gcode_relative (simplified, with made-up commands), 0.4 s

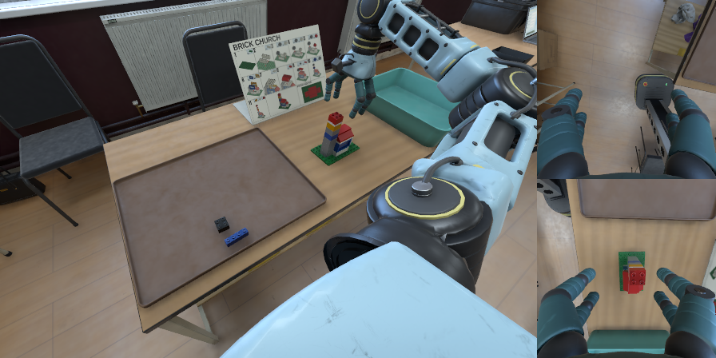R 360 -594 224, 3 7 -100, 98 -18 2, 79, tips 19 -48 131, 19 47 131, -19 47 131, -19 -48 131. L 397 338 314, 0 0 -100, 0 -100 0, 112, tips 19 66 131, 19 -66 131, -19 -66 131, -19 66 131. Head -44 50. Camera 108 -54 558, 46 -45 -77, -70 -72 0

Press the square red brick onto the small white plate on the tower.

T1 G91 G1 X-48.6 Y-6.5 Z14.2 A0.0 B0.0 C0.0 S79.6
